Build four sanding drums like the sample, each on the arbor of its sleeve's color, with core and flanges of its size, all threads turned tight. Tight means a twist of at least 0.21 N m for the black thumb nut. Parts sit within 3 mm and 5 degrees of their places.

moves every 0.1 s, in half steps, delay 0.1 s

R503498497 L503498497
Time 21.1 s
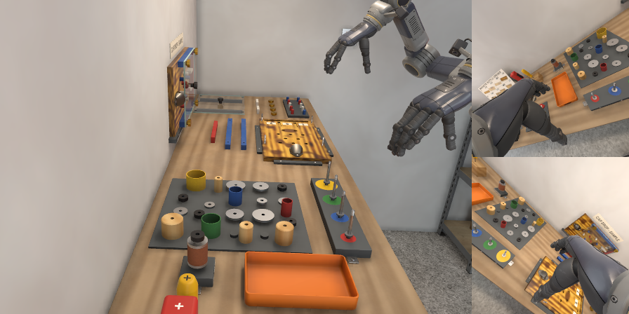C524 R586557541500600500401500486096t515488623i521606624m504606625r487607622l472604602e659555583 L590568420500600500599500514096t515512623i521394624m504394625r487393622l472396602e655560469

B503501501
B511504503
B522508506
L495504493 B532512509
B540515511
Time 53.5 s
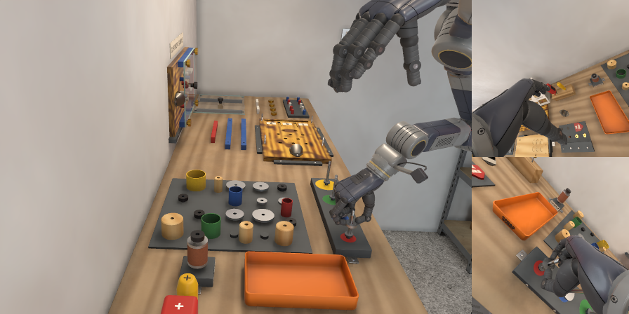C524 R571631444500600500402500480012t518527607i517565608m506545563r490543556l478542551e663588492 L547528378500600500597500524096t515512623i521394624m504394625r487393622l472396602e606520434

R503518500t498506497i502490495
R504510498
hold
hold
R503498500
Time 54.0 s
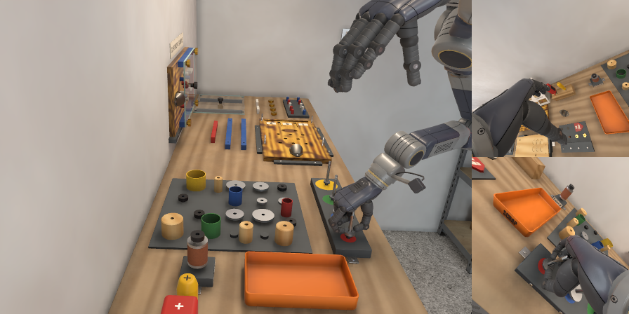C524 R571636444499600500402499480012t517528607i517565608m506545563r490543556l478542551e664588492 L547528378500600500597500524096t515512623i521394624m504394625r487393622l472396602e606520434

Rt499504498i501492496
Rt500501499i501497499
R503496500t500499500i500501500
Rt500497500i500502500
R501492498t499496501i499504500
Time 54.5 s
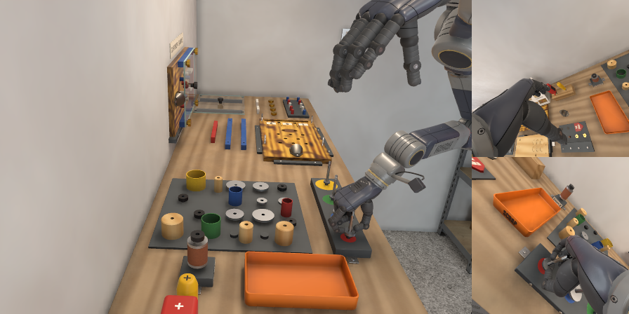C524 R572636444499600500402499480013t517527607i518565608m506545563r490543556l478542551e664588492 L547528378500600500597500524096t515512623i521394624m504394625r487393622l472396602e606520434

R501474498t499495500i499505500
R501450498t499493500i499509499m500499505r500498504l500498503
R503430500t500495499i499507499m500499506r500499504l500499503
R503418500m500500506r500498507l501498506
R501424498i500501500m500500506l501499503
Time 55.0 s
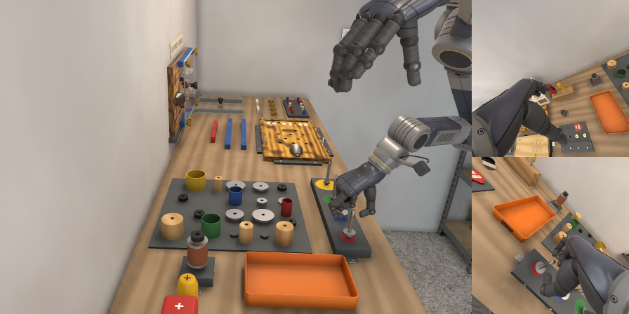C524 R572624444499600500402499480025t516519607i516575608m506544568r490542559l478541553e663588492 L547528378500600500597500524096t515512623i521394624m504394625r487393622l472396602e606520434

R501440498m500500505r500500504
R503468500m500499504r500500502l500500502
R503490500r500500502
Rm500500501
Rr500500502l500500502
hold
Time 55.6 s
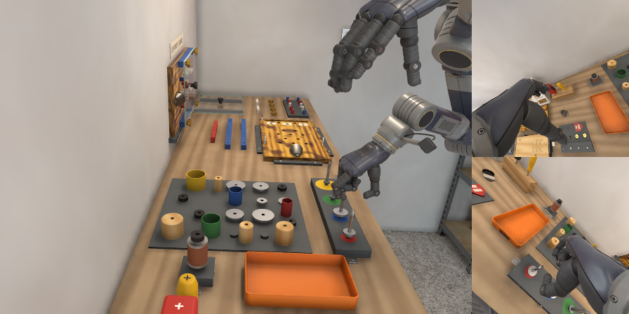C524 R572613444499600500402499480026t516519606i516575608m506544574r490541565l478540558e658590491 L547528378500600500597500524096t515512623i521394624m504394625r487393622l472396602e606520434

Rt501498504i500503506m500500504
Rt501491513i501513515m499503522
Rt501480517i503523516m498525542
Rt498474512i506523509m499549543
Rt499480504i506515502m501557527l501499500
Rt499490499i505507499m502536508
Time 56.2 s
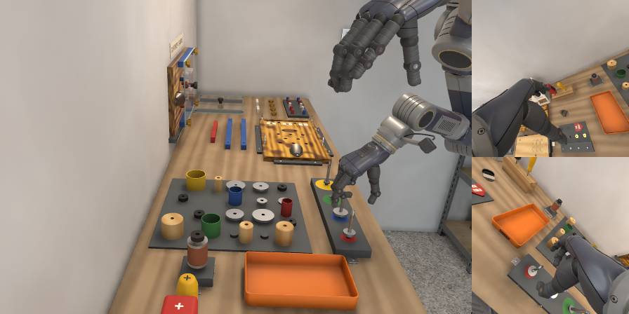C524 R572613444499600500402499480068t517499624i519599625m504566617r490541566l478540559e658590491 L547528378500600500597500524096t515512623i521394624m504394625r487393622l472396602e606520434

Rt499496499m501519501
hold
hold
R483498514500498500500t500509501i500491501m500494499
R459496531500494500500t500511501i500484501m500488499
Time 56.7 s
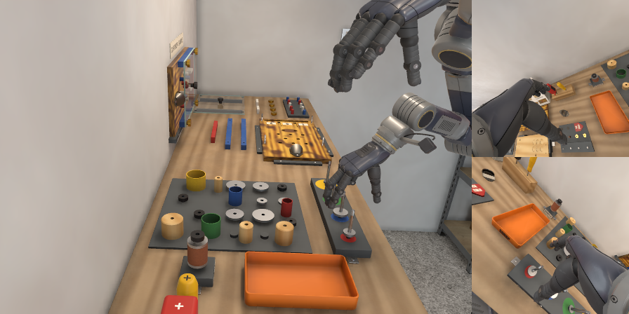C524 R572613444499600500402499480096t515488623i524606624m506606626r490541566l479539559e658590491 L547528378500600500597500524096t515512623i521394624m504394625r487393622l472396602e606520434

R438496547500492500500t500513501i500485501m500489500
R423496559500492500500t500512500i500487500m500487500
R417498564500490500500t500512500i500487500m500487500
R417502564502490501500t500512500i500488500m500488500
R418506565502490501500t500512500i500488500m500488500
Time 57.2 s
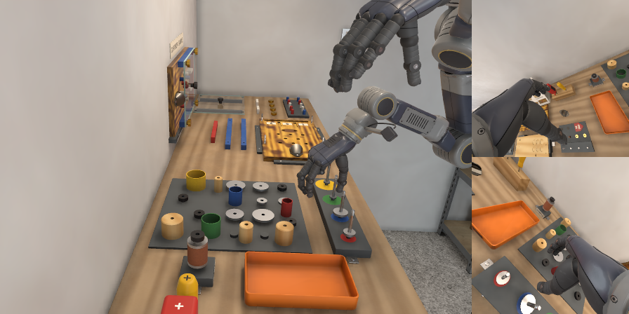C524 R554613457500600500404500473064t515507624i524584625m506588625r490541566l479539559e646594483 L547528378500600500597500524096t515512623i521394624m504394625r487393622l472396602e606520434

R418510565500490500500t500511500i500495500m500488500
R420512563500490500500t500509500i500495500m500490500
R418512562502490501500t500502500i500497500m500495500
R418512562500490503500t500503500i500497500m500498500
R420512563500492503500t500503500i500498500m500498500r500500499
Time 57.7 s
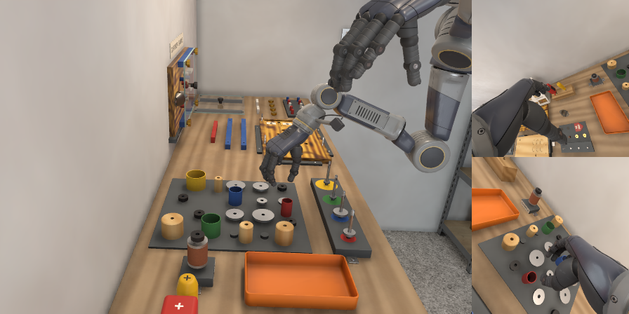C524 R531616475501600500407500464035t515521625i524572625m506571625r490541566l479539559e624595480 L547528378500600500597500524096t515512623i521394624m504394625r487393622l472396602e607520434

R420514563502492501500t500502500m500499500
R420512563502490501500t500505499i500497500m500497500
R419512561502490501500t500500499i500501500m500501500
R421512559502490501500t500499500i500501500
R429512555502492501500
